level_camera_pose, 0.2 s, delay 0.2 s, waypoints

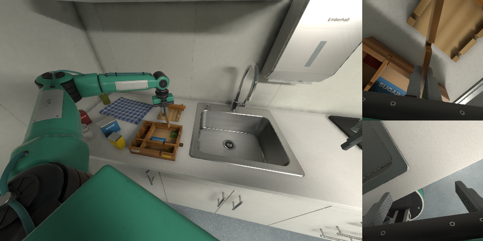R 610 341 213, 0 100 0, 87 0 -49, 110. L -99 462 566, 1 100 0, 96 -1 29, 7. Base. Camera 557, 0 68 74, 100 0 0
R652585303500600500587500451110 L475615391501600500596499529007 B500500500

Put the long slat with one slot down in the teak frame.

R653585303500600500587500451110 L473615384501600500596499473000
